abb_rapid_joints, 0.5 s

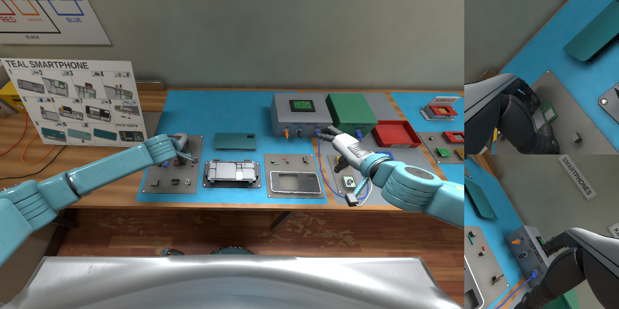R joints 7 76 -37 133 -10 -40 67, 434 -295 127, 44 -6 -90, 85 36 39, 96, tips 15 -12 123, 21 106 124, 4 106 125. L joints 44 38 -67 99 13 -63 66, 508 177 -1, 2 0 -100, -100 -1 -2, 24, tips 16 -20 106, 17 -74 107, 6 -44 74. Torso joints 307. Base. Head 0 58. Camera 137 0 587, 53 0 -85, 0 -100 0
T_ROB_R: MoveAbsJ [6.5,76.4,-36.8,132.9,-10.4,-40.3,66.7], vmax, fine, tool0;
T_ROB_R: g_MoveTo 96.0;
T_ROB_R: Set_thumb [15.0,-12.0,123.1];
T_ROB_R: Set_index [21.2,105.6,124.3];
T_ROB_R: Set_middle [4.1,106.3,125.3];
T_ROB_L: MoveAbsJ [43.6,37.6,-67.5,98.6,12.9,-63.3,66.3], vmax, fine, tool0;
T_ROB_L: g_MoveTo 24.1;
T_ROB_L: Set_thumb [16.0,-19.5,105.9];
T_ROB_L: Set_index [16.6,-73.7,107.1];
T_ROB_L: Set_middle [6.2,-43.5,74.3];
Set_torso [306.6];
Set_base [0.0,0.0,0.0];
Set_head [0.1,58.0];

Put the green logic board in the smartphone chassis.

T_ROB_R: MoveAbsJ [6.6,76.4,-36.8,132.8,-10.3,-40.3,66.7], vmax, fine, tool0;
T_ROB_L: MoveAbsJ [43.5,37.6,-67.5,98.5,12.8,-63.3,66.4], vmax, fine, tool0;
T_ROB_L: g_MoveTo 19.0;
T_ROB_L: Set_thumb [16.4,-21.1,106.6];
T_ROB_L: Set_index [17.3,-69.0,107.9];
T_ROB_L: Set_middle [6.2,-43.3,74.5];
Set_base [-0.3,0.0,0.0];
Set_head [0.1,57.9];
